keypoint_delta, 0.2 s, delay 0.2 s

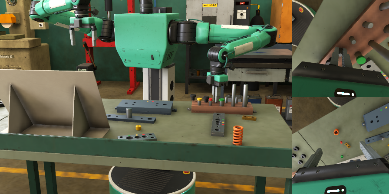R -299 167 1571, 0 100 0, 91 0 -42, 110. L 323 425 1475, 0 100 -1, 35 -1 -94, 11. Base. Camera 474, 0 27 96, 100 2 0

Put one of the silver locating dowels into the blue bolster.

R500500500500500500500500500 L498463501497500508504500489 B500500500
